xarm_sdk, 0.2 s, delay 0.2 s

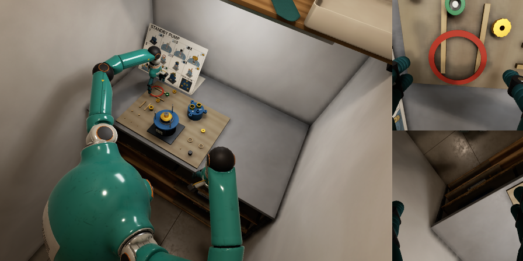R 325 -180 358, 0 0 -100, 0 100 0, 126, tips 0 -75 146, 12 74 147, -12 74 147. L 483 614 76, 1 0 -100, -86 -51 -1, 111, tips 0 64 146, 12 -64 147, -12 -63 147. Base. Camera 72 -377 1145, 36 45 -82, 87 -49 11
right.set_servo_cartesian([325.1, -180.3, 358.4, 180.0, 0.0, 180.0])
right.set_gripper_position(850)
right.move_thumb(0.0, -74.9, 145.6)
right.move_index(11.5, 73.6, 146.7)
right.move_middle(-11.5, 73.6, 146.7)
left.set_servo_cartesian([482.7, 613.7, 76.5, -179.4, -0.4, -59.1])
left.set_gripper_position(746)
left.move_thumb(0.0, 64.3, 146.2)
left.move_index(11.5, -63.7, 147.2)
left.move_middle(-11.5, -63.2, 147.2)
base.move(0.0, 0.0, 0.0)

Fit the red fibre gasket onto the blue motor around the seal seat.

left.set_servo_cartesian([482.4, 614.0, 76.7, -179.4, -0.4, -59.1])
left.set_gripper_position(850)
left.move_thumb(0.0, 74.9, 145.6)
left.move_index(11.5, -73.7, 147.2)
left.move_middle(-11.5, -74.3, 146.4)
base.move(-0.1, 0.0, 0.0)
